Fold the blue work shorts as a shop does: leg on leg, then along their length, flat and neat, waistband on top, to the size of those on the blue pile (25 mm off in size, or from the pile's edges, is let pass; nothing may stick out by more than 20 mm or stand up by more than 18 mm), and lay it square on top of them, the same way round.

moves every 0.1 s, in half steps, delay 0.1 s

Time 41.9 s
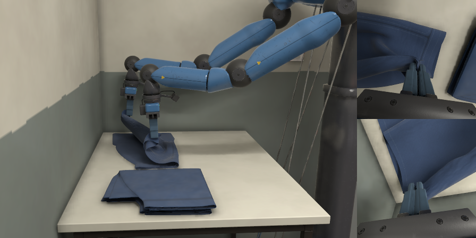C514 R441588658491600499508500400004e526531649 L476591575506600500508500400006e550530555

R540464503499500507500 L525486500500500504500
R545462503499500507500 L528484501500500504500
R549460503500500509500 L529484503
R549460503500500509500 L529484503499502503500
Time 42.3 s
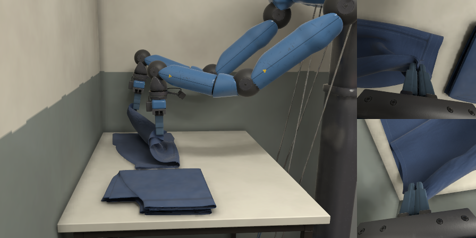C514 R449580658485599499508500400004e535542649 L481588576502600501508500400006e556538554

R549462503499500510500 L529486503498502505500
R548462504497500511500 L529486503498500505500
R548460504498500513500 L530486502500500504500
R549458503499500514500 L530486502500500504500
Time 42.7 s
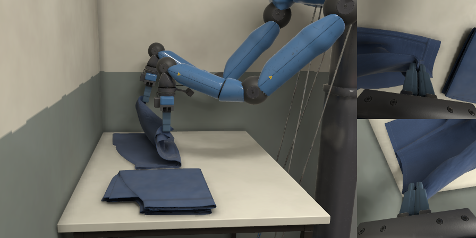C514 R460572659476597499508500400004e545550649 L487585576498600500507500400006e562544554

R549458503500500516500 L530486502498500505500
R549458503500500516500 L530486502498500505500
R549462503497500515500 L529490503500500504500
R549468503497500515500 L530492502500500504500
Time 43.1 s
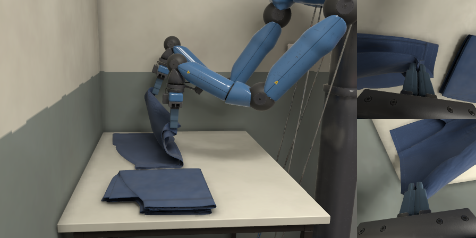C514 R473561660463593498508501400004e557557649 L495582577494600499507500400006e570550553

R551474502500500516500 L530494502499500507500
R554476503500500516500 L531496504499500507500
R555480505499500514500 L531498504498500505500
R555484505498500513500 L530498502498500505500
